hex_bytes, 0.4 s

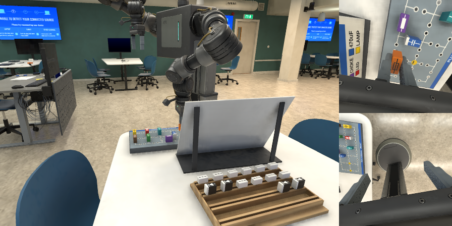R -186 24 1267, 0 100 0, -53 0 85, 110. L 61 380 911, 0 100 0, -20 0 98, 16. Base. Camera 479, 0 32 95, 100 0 0

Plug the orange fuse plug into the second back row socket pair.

8008008008008008000007FF802930800800800FF3800800800
